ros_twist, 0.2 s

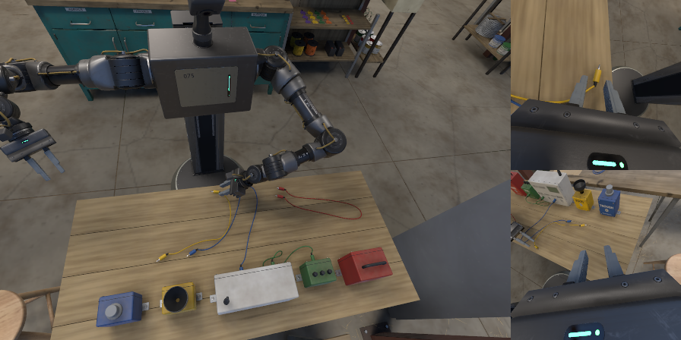R 368 -500 308, 66 38 -64, 50 -87 -1, 30. L 384 10 39, -18 -63 -75, -96 27 0, 31. Camera 872 -89 1020, -48 23 -85, 25 96 12

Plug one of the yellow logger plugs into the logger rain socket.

right_twist: {linear: {x: 0.000, y: 0.000, z: 0.000}, angular: {x: 0.00, y: 0.00, z: 0.00}}
right_gripper: {position: 0.030}
left_twist: {linear: {x: -0.021, y: -0.066, z: -0.072}, angular: {x: -0.01, y: 0.02, z: -0.16}}
left_gripper: {position: 0.031}
